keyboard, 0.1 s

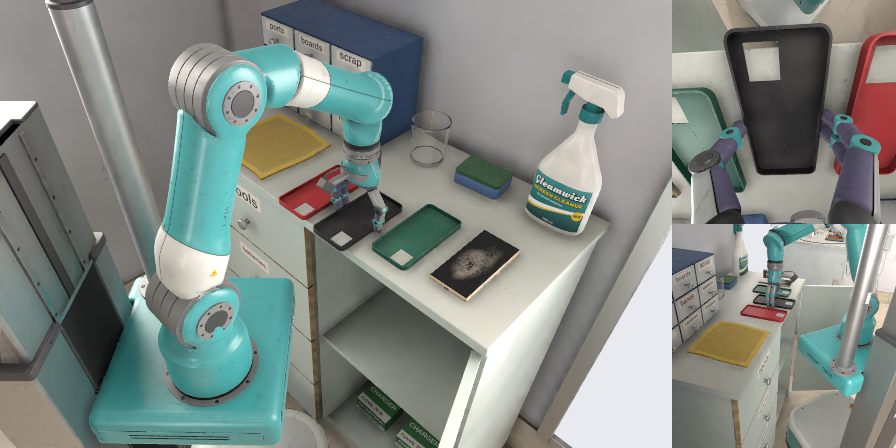R 38 604 707, 0 100 0, -69 0 72, 74, tips 0 -45 123, 10 43 124, -10 43 124. Camera 1478, 0 66 75, 100 1 0

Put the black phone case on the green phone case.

> d2 r6 s2 x15
